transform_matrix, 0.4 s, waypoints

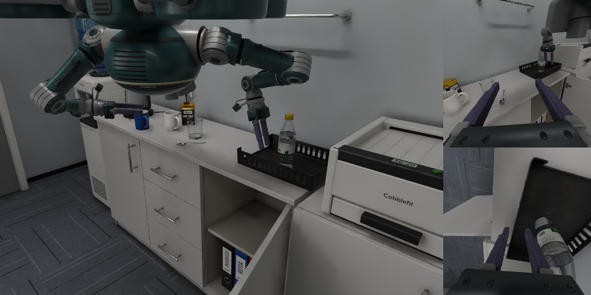R 203 -315 919, -11 -27 -96, 95 -31 -2, 35. L 199 196 1011, 50 -86 -11, -86 -51 2, 80. Camera -889 -497 1357, 88 28 -38, 30 -95 0
right matrix: 0.291 0.951 -0.109 0.203 0.911 -0.310 -0.273 -0.315 -0.293 -0.020 -0.956 0.919; gripper: 0.035
left matrix: 0.070 -0.861 0.503 0.199 -0.085 -0.508 -0.857 0.196 0.994 0.017 -0.109 1.011; gripper: 0.080

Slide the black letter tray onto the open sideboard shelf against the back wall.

right matrix: 0.416 0.901 -0.123 0.185 0.844 -0.433 -0.316 -0.347 -0.338 0.028 -0.941 0.856
left matrix: 0.069 -0.862 0.503 0.199 -0.082 -0.507 -0.858 0.196 0.994 0.017 -0.106 1.011
